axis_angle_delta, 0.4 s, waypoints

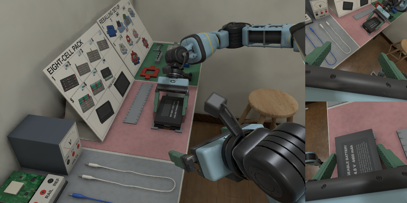R 580 -39 41, 0 70 -72, 100 -1 0, 93. L 460 350 272, 45 -67 -59, -79 -61 9, 110. Base. Camera 468 725 634, 18 -79 -58, -98 -21 -2

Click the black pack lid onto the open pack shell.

right position: 0.0 0.0 -0.8; rotation: 0.58 -0.81 0.08 0.1; gripper: 8.3
left position: 0.0 0.0 0.0
base: 0.0 0.0 0.0
